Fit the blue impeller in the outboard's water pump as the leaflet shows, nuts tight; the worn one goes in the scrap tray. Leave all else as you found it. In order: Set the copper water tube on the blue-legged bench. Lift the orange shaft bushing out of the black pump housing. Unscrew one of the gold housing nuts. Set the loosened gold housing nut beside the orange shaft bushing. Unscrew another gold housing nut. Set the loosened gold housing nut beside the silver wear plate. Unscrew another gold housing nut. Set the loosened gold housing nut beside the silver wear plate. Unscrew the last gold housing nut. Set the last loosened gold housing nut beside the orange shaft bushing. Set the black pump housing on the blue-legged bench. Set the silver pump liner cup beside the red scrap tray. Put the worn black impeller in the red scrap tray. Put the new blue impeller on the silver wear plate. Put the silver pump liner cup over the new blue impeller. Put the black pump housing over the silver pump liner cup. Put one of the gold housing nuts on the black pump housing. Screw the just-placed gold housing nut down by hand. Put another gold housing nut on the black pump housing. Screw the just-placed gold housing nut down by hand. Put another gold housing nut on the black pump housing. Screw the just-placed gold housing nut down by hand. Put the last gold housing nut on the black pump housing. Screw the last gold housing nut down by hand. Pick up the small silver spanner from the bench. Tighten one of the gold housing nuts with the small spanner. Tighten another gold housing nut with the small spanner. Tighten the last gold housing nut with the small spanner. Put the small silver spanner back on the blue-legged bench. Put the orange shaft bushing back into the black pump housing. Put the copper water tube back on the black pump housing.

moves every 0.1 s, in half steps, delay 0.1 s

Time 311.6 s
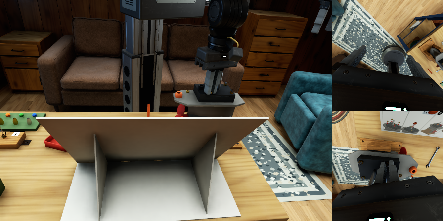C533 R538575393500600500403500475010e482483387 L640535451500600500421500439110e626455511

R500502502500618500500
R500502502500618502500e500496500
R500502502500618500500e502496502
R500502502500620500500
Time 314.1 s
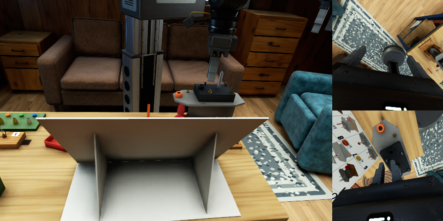C533 R536564395500600500493500600018e479473389 L640535451500600500421500439110e626455511

R485502511500384500500e488474505
R483502513500384500500e490476505
R483500513500386500500e492476507
R483502513500384502500e494478506
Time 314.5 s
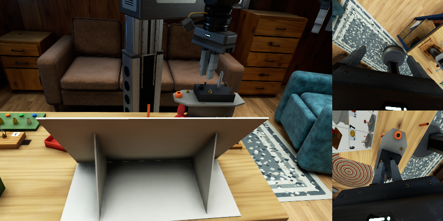C533 R533563397500600500424500565018e477469389 L640535451500600500421500439110e626455511

R485502513500384500500e492478507
R485502511500384500500e492478507
R485502513500384500500e492478507
R483504511500386500500e492478507
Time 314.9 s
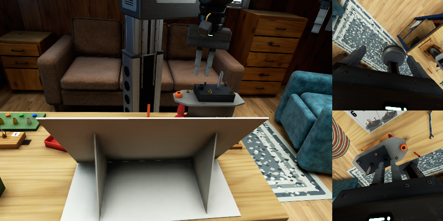C533 R529564400500600500400500491018e476465390 L640535451500600500421500439110e626455511

R483504513500384500500
R483508511500386500500
R485512513500386500500e490502497
R485522511500386500500e491514493
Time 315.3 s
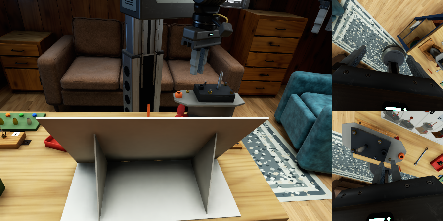C533 R526564402500600500437500423018e475464391 L640535451500600500421500439110e626455511

R483534511500386500500
R487546509500404500500
R491558509500436500500
R496550504500464500500e505532490
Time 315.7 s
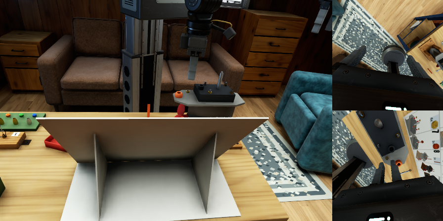C533 R523571404500600500502500400018e475469389 L640535451500600500421500439110e626455511

R498528502e502522494
R500508500
hold
hold
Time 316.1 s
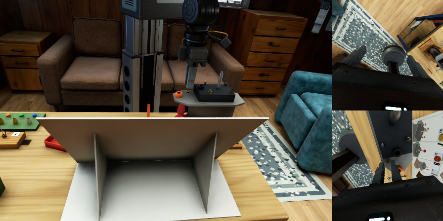C533 R523576405500600500513500401018e476473388 L640535451500600500421500439110e626455511

R500512502500508500500
R500524500500514500500
R500530500500512500500
R500528500500506500500
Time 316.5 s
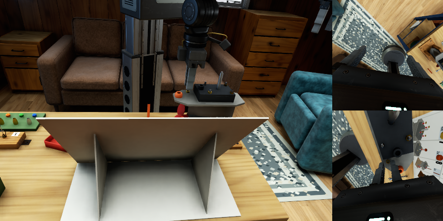C533 R523579405500600500507500400018e476476387 L640535451500600500421500439110e626455511

R498518500
hold
R500502500
R500502500500500500482
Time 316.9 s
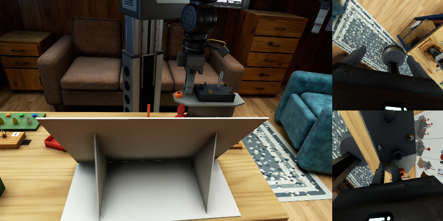C533 R523582405500600500505500400018e477477387 L640535451500600500421500439110e626455511

hold
R500502500
hold
hold
